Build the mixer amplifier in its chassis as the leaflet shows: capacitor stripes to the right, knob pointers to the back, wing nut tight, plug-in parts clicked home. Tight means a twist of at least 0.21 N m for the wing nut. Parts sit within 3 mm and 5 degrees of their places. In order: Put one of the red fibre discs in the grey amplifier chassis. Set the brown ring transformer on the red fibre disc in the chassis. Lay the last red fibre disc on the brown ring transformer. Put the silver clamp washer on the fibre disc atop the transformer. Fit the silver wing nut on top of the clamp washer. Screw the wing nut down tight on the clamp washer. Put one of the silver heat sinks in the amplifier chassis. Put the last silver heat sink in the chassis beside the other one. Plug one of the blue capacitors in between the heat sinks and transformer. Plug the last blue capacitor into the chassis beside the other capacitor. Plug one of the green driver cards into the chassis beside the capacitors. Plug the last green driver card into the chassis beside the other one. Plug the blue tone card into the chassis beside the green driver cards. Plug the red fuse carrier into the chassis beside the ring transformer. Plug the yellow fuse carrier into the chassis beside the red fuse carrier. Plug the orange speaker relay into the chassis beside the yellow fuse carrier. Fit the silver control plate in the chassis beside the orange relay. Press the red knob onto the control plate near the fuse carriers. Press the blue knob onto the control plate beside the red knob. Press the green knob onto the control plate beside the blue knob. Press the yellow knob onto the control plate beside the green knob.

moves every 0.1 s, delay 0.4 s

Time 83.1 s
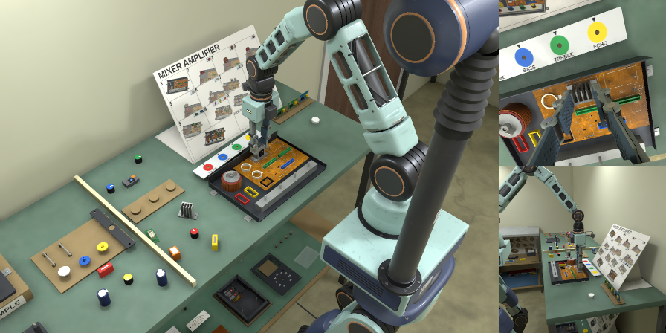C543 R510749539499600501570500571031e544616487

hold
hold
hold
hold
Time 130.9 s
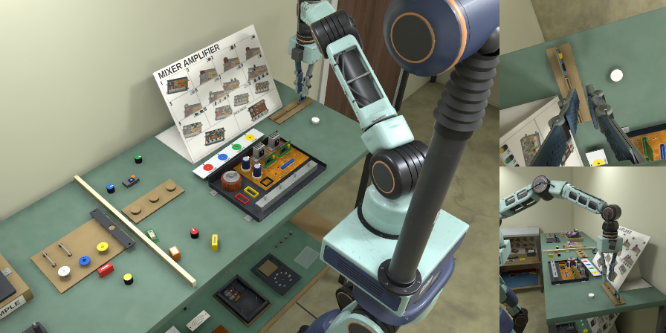C543 R547739604500600499572499430016e553647521

hold
R500499500501500500500
hold
hold
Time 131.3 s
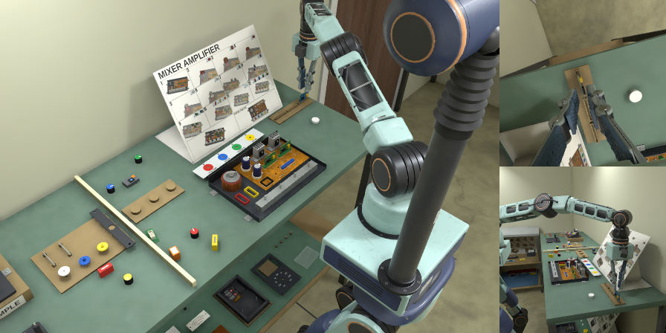C543 R550745615500600499572499431016e561665529

R500506501
R500511501
R501513500
R501512500
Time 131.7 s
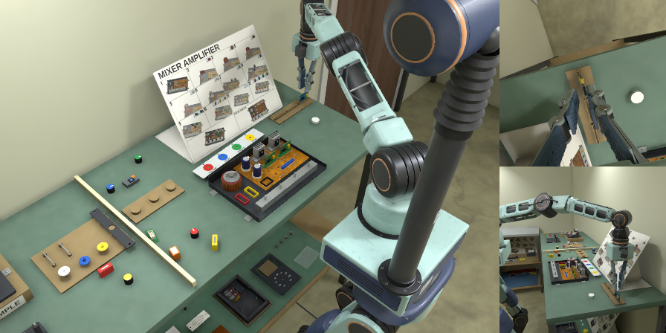C543 R550744615500600500572500430016e560664529

R500507500
hold
hold
R500500500500500500484
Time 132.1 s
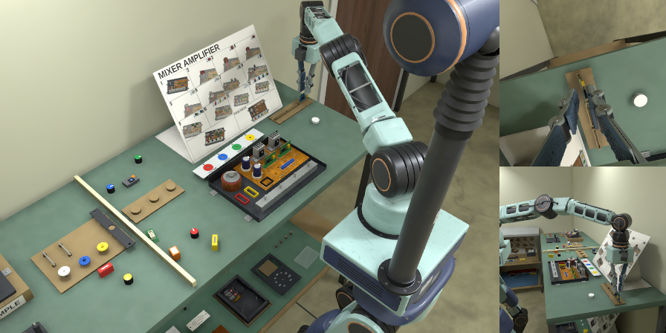C543 R551749615500600500572500430016e560666529

hold
hold
hold
hold
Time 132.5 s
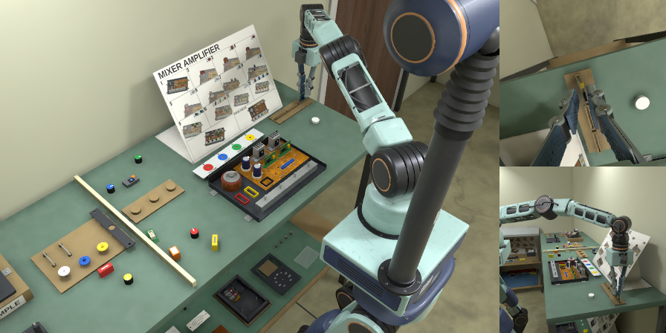C543 R551750616500600500572500430016e560666529

R500500500
hold
hold
R500487500
